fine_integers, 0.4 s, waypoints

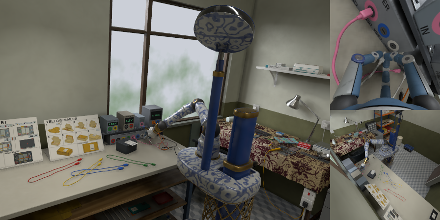R 734 19 40, 77 8 -64, 33 -90 28, 5, tips 0 -14 146, 5 3 142, -9 8 145. Base. Camera -876 1146 818, 75 -61 -26, -61 -79 9
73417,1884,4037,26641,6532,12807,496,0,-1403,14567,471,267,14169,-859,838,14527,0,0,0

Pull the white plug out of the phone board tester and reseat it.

74628,1885,4236,25886,5490,14273,0,0,-613,14171,357,310,14150,-59,-262,13827,0,-8,1
